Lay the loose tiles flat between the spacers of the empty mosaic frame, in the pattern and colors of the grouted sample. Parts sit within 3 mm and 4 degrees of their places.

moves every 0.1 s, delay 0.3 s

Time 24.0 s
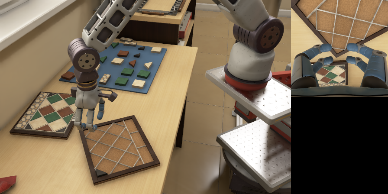C536 R454651428497600500482500402034t518475631i518525631m482525630r482476630e523527452

R485500551501492502500
R485500552501492502500
R486500552501492501500
R485500552501492501500
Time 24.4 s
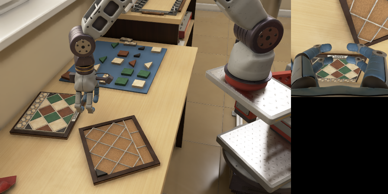C536 R449651448496600501493501400034t518475631i518525631m482525630r482475630e520525464

R485500551501492501500
R486500552502492501500
R486500552502492501500
R485500552501492501500
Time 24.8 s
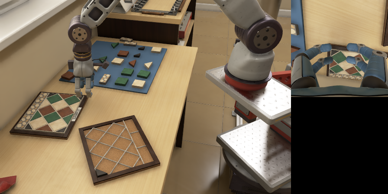C536 R442651471493600501505501400034t518475631i518525631m482525630r482475630e517526476

R485500551501492502500
R486500552502492502500
R486500552502492501500
R485500552501492501500
